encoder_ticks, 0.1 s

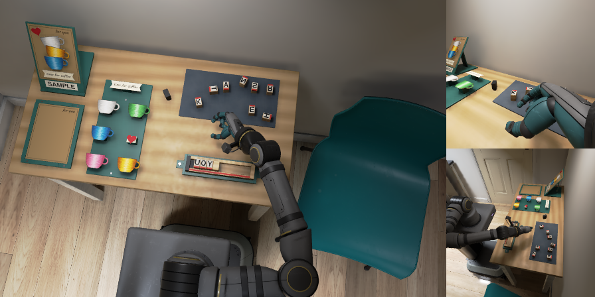R joints 89 87 87 115 -60 38 20, 484 -13 875, -7 66 -75, 100 10 -1, 20, tips 13 17 104, 13 62 105, 6 36 62. Torso joints 496. Base. Camera 122 -77 2068, 25 2 -97, 13 -99 1
3060,3037,3035,3352,1364,2486,2274,20,13,17,104,13,62,105,6,36,62,496,0,0,2048

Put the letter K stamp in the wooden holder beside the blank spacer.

2877,3099,3052,3137,1373,2561,2170,20,13,17,104,13,62,105,6,36,62,503,0,0,2048
